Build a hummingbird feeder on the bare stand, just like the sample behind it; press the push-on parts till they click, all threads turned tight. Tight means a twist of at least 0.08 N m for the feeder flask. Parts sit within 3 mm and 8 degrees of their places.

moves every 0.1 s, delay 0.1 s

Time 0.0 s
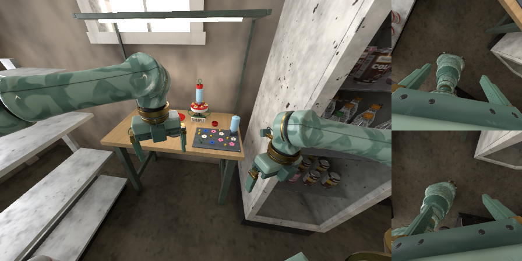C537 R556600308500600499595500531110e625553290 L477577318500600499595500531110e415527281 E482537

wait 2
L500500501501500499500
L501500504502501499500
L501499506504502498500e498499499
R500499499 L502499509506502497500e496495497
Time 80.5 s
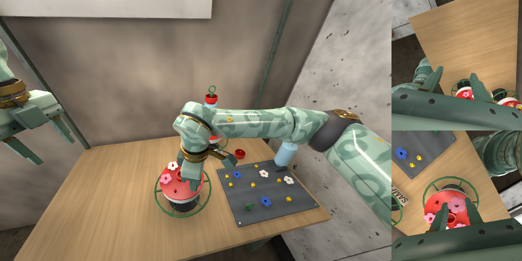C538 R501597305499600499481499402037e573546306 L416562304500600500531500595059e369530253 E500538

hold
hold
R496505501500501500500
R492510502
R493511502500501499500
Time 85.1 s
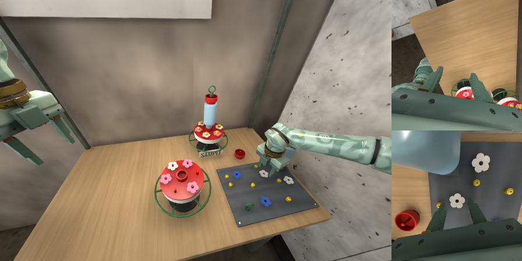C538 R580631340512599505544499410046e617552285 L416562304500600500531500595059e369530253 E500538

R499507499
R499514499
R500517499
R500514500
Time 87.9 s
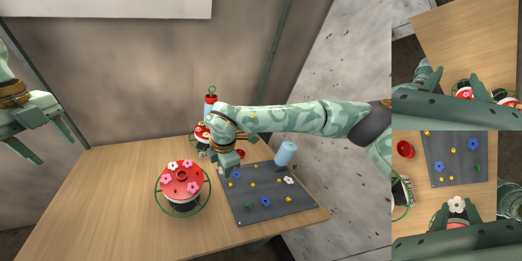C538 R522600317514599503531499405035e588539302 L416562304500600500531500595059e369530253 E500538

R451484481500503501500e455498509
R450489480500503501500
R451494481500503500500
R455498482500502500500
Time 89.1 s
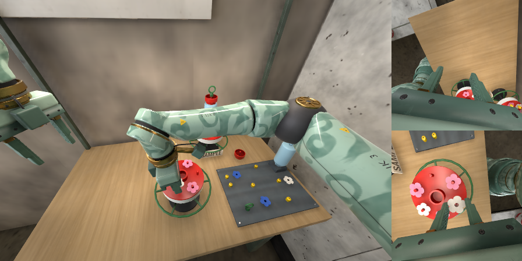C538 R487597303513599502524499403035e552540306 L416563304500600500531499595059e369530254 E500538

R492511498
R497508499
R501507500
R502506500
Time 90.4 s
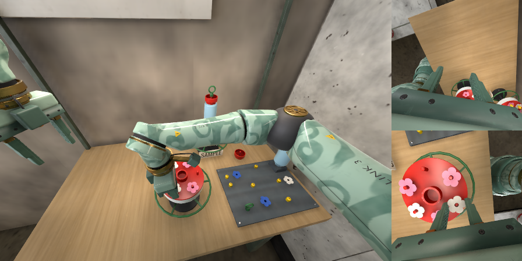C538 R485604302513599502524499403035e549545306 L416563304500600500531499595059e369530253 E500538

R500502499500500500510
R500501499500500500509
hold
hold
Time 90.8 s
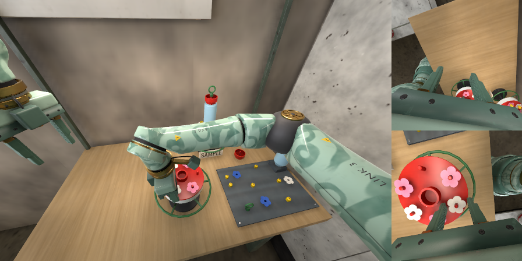C538 R485607302513599502524499403045e549547306 L416563304500600500531499595059e369530253 E500538

R501497500
R501485500
R503473500
R516471503501496499503
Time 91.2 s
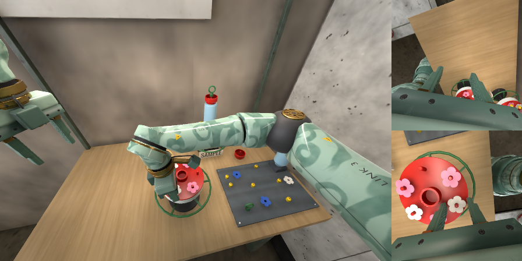C538 R485605302513599502524499403044e549545306 L416563304500600500531500595059e369530253 E500538

R532476507501493498500
R545490510501492497500
R552504512502491497500e546497500
R554511513502491497500e548503498
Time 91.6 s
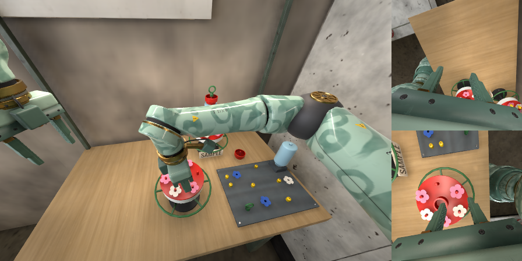C538 R496596305515599505532500405047e560537307 L416563304500600500531499595059e369530253 E500538

R555514512501491496500
R554514512501491496500
R554514513502491497500
R555514512502491497500
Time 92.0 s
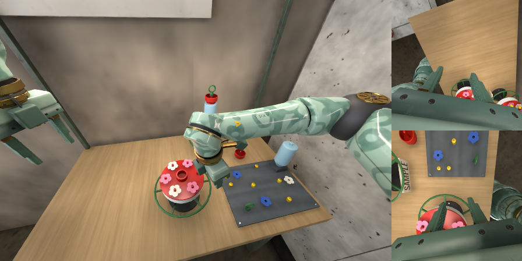C538 R519600310518598510544501410047e580537304 L416562304500600500531499595059e369529253 E500538

R554514512502491497500
R554513512502492497500
R554513512502492497500
R554513512501491497500
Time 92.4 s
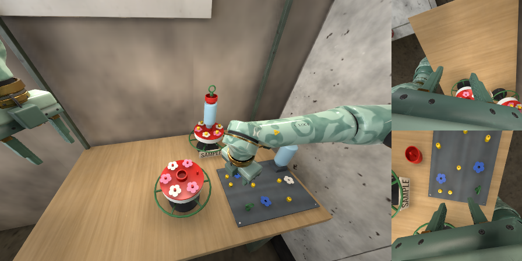C538 R541607316519597515556502417047e600537297 L416562304500600500531499595059e369529253 E500538

R553513512501491496500
R553513512502491496500
R553514512502491497500
R553514512502492497500
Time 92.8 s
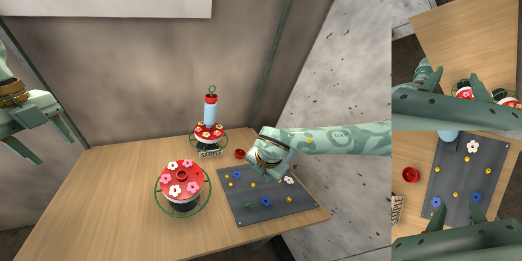C538 R564613322521596520566501425047e616538285 L416562304500600500531499595059e369529253 E500538

R553513512502492497500
R553513512502491497500
R552514511502491497500
R547516510502492497500
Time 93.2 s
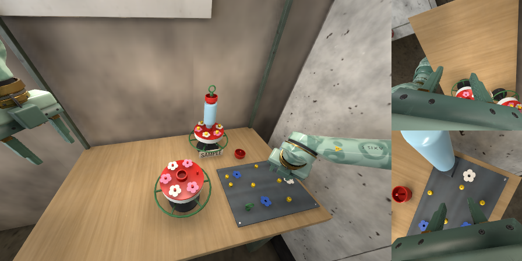C538 R586619327521594526576501435047e628541272 L416562304500600500531499595059e369529253 E500538

R540517509502493498500
R526519506501495498500
R513520503501497499500
R504512501
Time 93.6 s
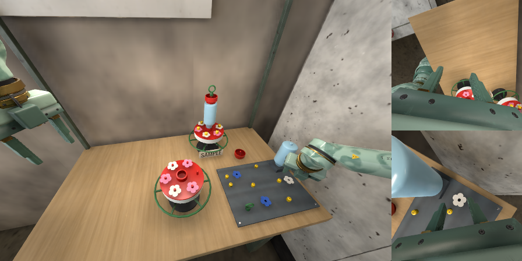C538 R603626331521593530582500443047e632545264 L416562304500600500531499595059e369529253 E500538

R501504500
hold
hold
R499507500
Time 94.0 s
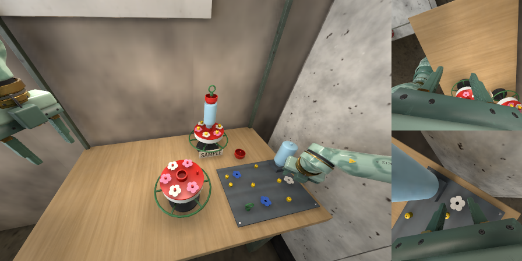C538 R604630332521593531583500444047e632546264 L416562304500600500531499595059e369529253 E500538

R498515500
R499517499
R500514499
R500508500
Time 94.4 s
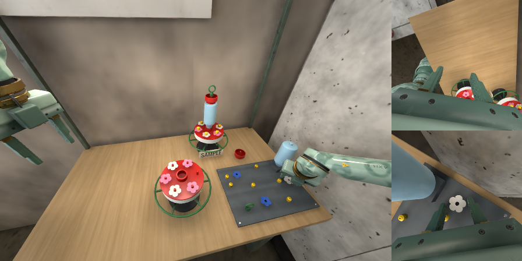C538 R604635331521593531582500443047e631548266 L416562304500600500531500595059e369529253 E500538

hold
hold
R500499499500500500460
R500500499500500500460
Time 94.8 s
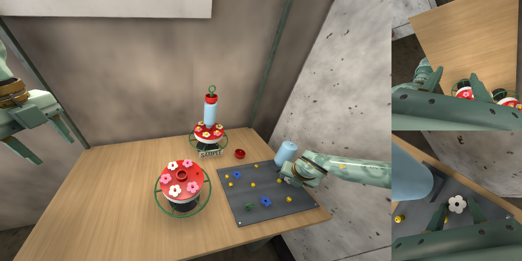C538 R604637332521593531582500443047e631549266 L416562304500600500531499595059e369529253 E500538

R500500500500500500461
hold
R500497500
R500485499
R498472499500501500500
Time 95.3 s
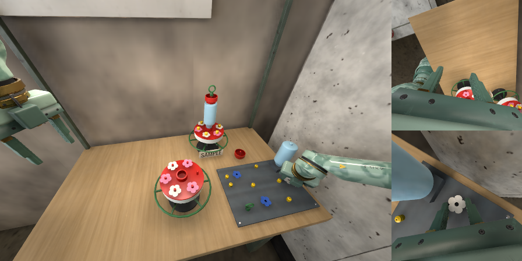C538 R604637332521593531583500443037e631548266 L416562304500600500531500595059e369529253 E500538

R487464498500504500500
R474462497500507500500
R461468496500508499500
R452475495500509499500
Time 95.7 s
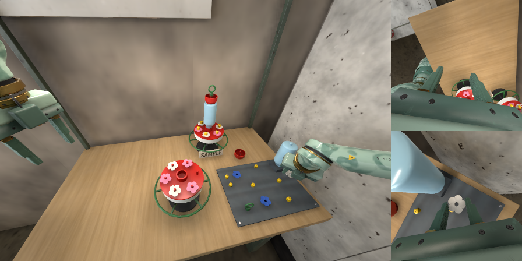C538 R598623331522593530580501439037e631544266 L416562304500600500531500595059e369529254 E500538

R448481494499509500500
R446482494500509501500
R445483494500508500500
R445484494500508500500
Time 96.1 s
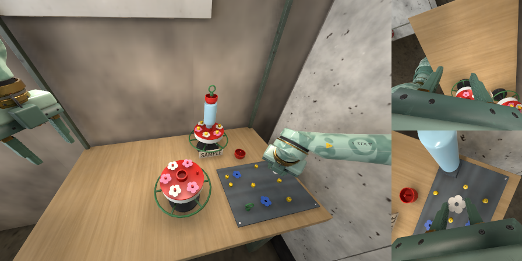C538 R580615329526593527572500431037e622539279 L416562304500600500531500595059e369529253 E500538

R446484494500508500500
R446484493500509501500
R446484494500509501500
R446484494500508501500
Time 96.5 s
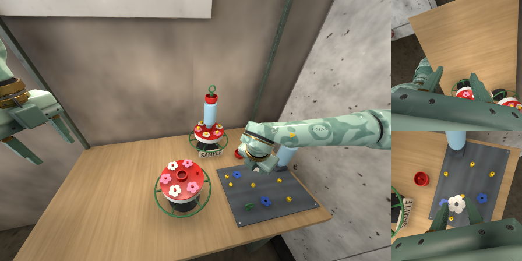C538 R555607326530593523562500421037e605535294 L416562304500600500531500595059e369529253 E500538

R446484494500508500500
R446484493500508500500
R446483493500508500500
R447484493500508501500
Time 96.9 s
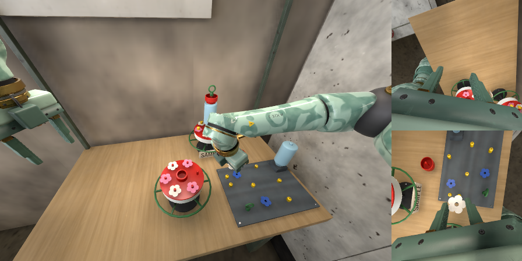C538 R532600323533593519551499414037e583532303 L416562304500600500531500595059e369529253 E500538

R451486494500508501500
R457490495500507501500
R468498496500504501500
R479505497501502500500
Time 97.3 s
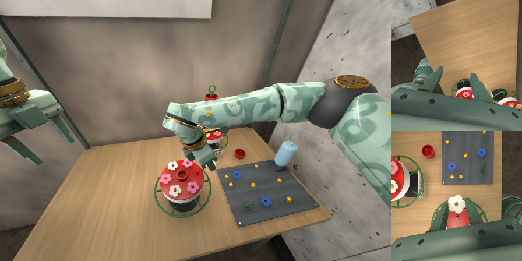C538 R511594320535593514541499409037e562529305 L417562304500600500531500595059e370529253 E500538

R490505498
hold
R500500500500500501500
hold
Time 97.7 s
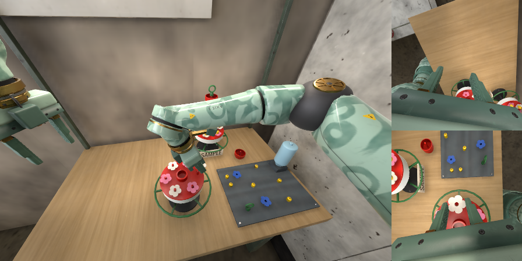C538 R505596319535592514539499408037e556531305 L417562304500600500531500595059e370529253 E500538

R500501500
R496505498499499500500
R492510497499499499500
R493510497
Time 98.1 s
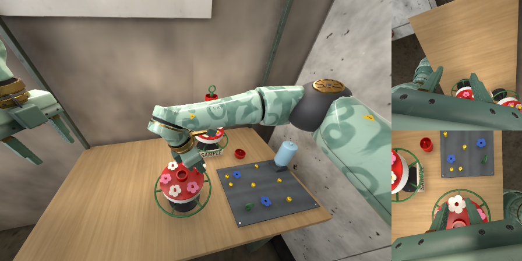C538 R504597319535593514539499408037e556532305 L416562304500600500531500595059e369529253 E500538

R496509498500499500500e497510501
R500507500
R502506500
R502506500
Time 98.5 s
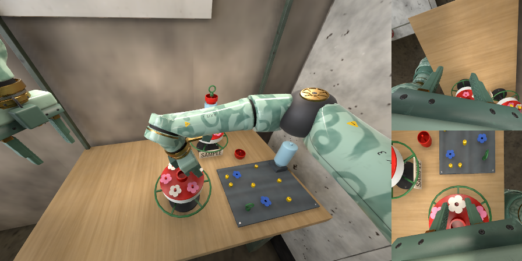C538 R502601319535593513540498409037e553535306 L416562304500600500531499595059e369530253 E500538

R500505500
R500503500
hold
hold
